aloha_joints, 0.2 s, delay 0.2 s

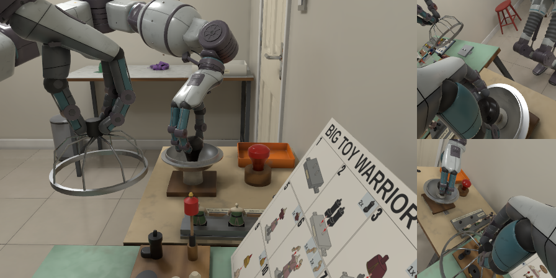R joints 144 34 -81 132 82 -76 63, 521 79 270, 1 0 -100, 76 65 1, 14, tips 21 39 153, 30 74 155, 6 73 155. L joints 4 107 26 108 140 -74 -90, 571 407 125, 2 -1 -100, 26 97 0, 60, tips 22 -18 153, 30 -98 155, 6 -98 155. Torso joints 283. Camera 803 -352 416, -23 91 -34, 97 24 -1
[0.074, 1.869, 0.447, 1.876, 2.442, -1.299, -1.565, 0.50, 0.022, -0.018, 0.153, 0.030, -0.098, 0.155, 0.006, -0.098, 0.155, 2.518, 0.597, -1.406, 2.308, 1.425, -1.323, 1.098, 0.12, 0.021, 0.039, 0.153, 0.030, 0.074, 0.155, 0.006, 0.073, 0.155, 0.283]

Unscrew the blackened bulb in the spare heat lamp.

[-0.152, 2.097, 0.596, 1.796, 2.400, -1.658, -2.266, 0.51, 0.022, -0.017, 0.153, 0.030, -0.099, 0.154, 0.006, -0.098, 0.155, 2.518, 0.598, -1.404, 2.308, 1.426, -1.322, 1.098, 0.00, 0.023, 0.053, 0.149, 0.029, 0.064, 0.152, 0.006, 0.069, 0.153, 0.283]
